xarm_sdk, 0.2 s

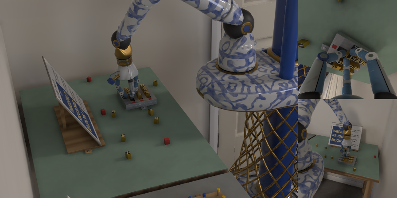R 441 -171 42, -10 -7 -99, 3 -100 7, 13, tips 0 -12 145, 14 7 146, -15 6 146. Base. Camera 874 1479 990, -26 -83 -50, -95 32 -5
arm.set_servo_cartesian([440.8, -170.9, 41.8, 176.1, 5.6, 1.6])
arm.set_gripper_position(80)
arm.move_thumb(0.0, -12.4, 144.7)
arm.move_index(14.5, 6.7, 145.7)
arm.move_middle(-14.8, 5.5, 146.2)
base.move(0.0, 0.0, 0.0)

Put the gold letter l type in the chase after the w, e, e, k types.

arm.set_servo_cartesian([438.9, -170.9, 39.5, 173.7, 1.0, 2.0])
arm.set_gripper_position(0)
arm.move_thumb(0.0, -12.5, 144.7)
arm.move_index(9.9, 6.2, 143.9)
arm.move_middle(-8.5, 4.7, 144.1)
